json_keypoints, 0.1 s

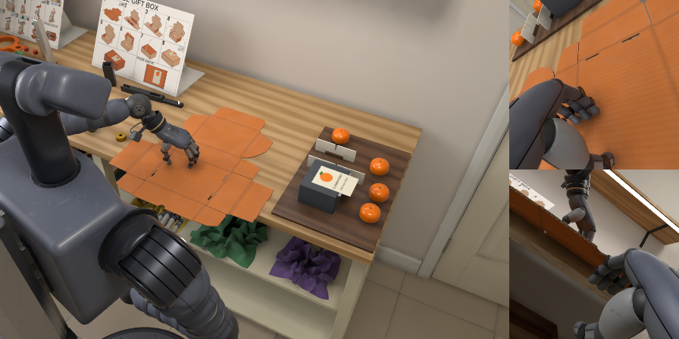R 336 120 739, 84 29 -47, 44 15 88, 52, tips 15 13 124, 21 80 125, 4 79 125, -12 81 122, -28 82 109. L 495 229 817, 1 0 -100, -54 84 -1, 52, tips 15 -13 124, 21 -79 126, 4 -80 125, -12 -81 122, -28 -83 109. Base. Camera -170 -604 1815, 56 45 -70, 64 -77 2
{"right": {"points": [235.5, 85.6, 795.6, 320.0, 114.3, 707.7, 351.7, 125.3, 771.1], "thumb": [15.0, 13.0, 124.4], "index": [20.9, 80.2, 125.4], "middle": [4.3, 79.2, 125.1], "ring": [-12.4, 80.9, 121.7], "little": [-27.9, 82.4, 108.7]}, "left": {"points": [494.2, 229.4, 937.5, 475.6, 259.0, 817.2, 514.2, 198.7, 817.7], "thumb": [14.9, -13.1, 124.2], "index": [21.0, -79.5, 125.7], "middle": [4.2, -79.9, 125.4], "ring": [-12.4, -81.1, 121.7], "little": [-27.7, -82.9, 109.2]}, "base": [0.0, 0.0, 0.000]}

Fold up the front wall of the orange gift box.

{"right": {"points": [236.7, 85.6, 804.5, 320.1, 113.9, 715.3, 352.8, 125.3, 778.9], "thumb": [15.6, 12.4, 124.4], "index": [20.9, 79.9, 125.4], "middle": [4.0, 81.2, 125.1], "ring": [-12.5, 80.7, 121.7], "little": [-27.9, 83.1, 108.8]}, "left": {"points": [494.8, 229.7, 929.6, 474.7, 260.7, 809.8, 513.9, 200.0, 809.3], "thumb": [15.3, -13.6, 124.3], "index": [21.0, -82.2, 125.9], "middle": [4.1, -81.1, 125.3], "little": [-27.6, -82.9, 109.4]}}
